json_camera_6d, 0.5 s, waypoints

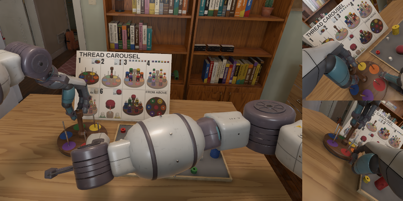R -172 206 673, -7 68 73, -8 -73 68, 0, tips 44 96 117, 40 136 149, 8 50 80. L -259 38 708, -2 86 50, -31 47 -82, 27, tips 23 -34 153, 34 -80 155, 9 -81 155. Camera 530, 3 -86 -50
{"right": {"position": [-0.172, 0.206, 0.673], "rotation": [-0.994, 0.010, -0.105, -0.079, -0.731, 0.678], "gripper": 0.000, "thumb": [0.044, 0.096, 0.117], "index": [0.040, 0.136, 0.149], "middle": [0.008, 0.050, 0.080]}, "left": {"position": [-0.259, 0.038, 0.708], "rotation": [0.949, 0.178, -0.260, -0.314, 0.471, -0.824], "gripper": 0.027, "thumb": [0.023, -0.034, 0.153], "index": [0.034, -0.080, 0.155], "middle": [0.009, -0.081, 0.155]}}

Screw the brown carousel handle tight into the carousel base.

{"right": {"position": [-0.172, 0.210, 0.676], "rotation": [-0.995, 0.017, -0.101, -0.083, -0.712, 0.697], "gripper": 0.000, "thumb": [0.044, 0.096, 0.117], "index": [0.039, 0.129, 0.152], "middle": [0.008, 0.049, 0.080]}, "left": {"position": [-0.258, 0.038, 0.708], "rotation": [0.895, -0.205, 0.397, 0.446, 0.465, -0.765], "gripper": 0.043, "thumb": [0.022, -0.026, 0.153], "index": [0.033, -0.090, 0.155], "middle": [0.009, -0.089, 0.155]}}
